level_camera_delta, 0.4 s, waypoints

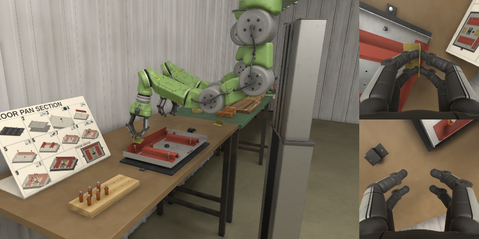R -59 382 1506, 0 100 0, -86 0 -52, 42, tips 19 -29 147, 18 29 146, -18 29 147, -18 -29 147. L -183 386 1132, -20 98 -4, -97 -20 13, 0, tips 18 6 145, 18 -5 146, -18 -6 146, -18 6 145. Base. Camera 1352, 1 27 96, 100 -2 0

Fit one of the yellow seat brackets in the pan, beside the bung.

R500500500500500500499i500500500m500500500r500500500 L568507596502535486501t500484491i500525485m500524485r500476487 B500500500
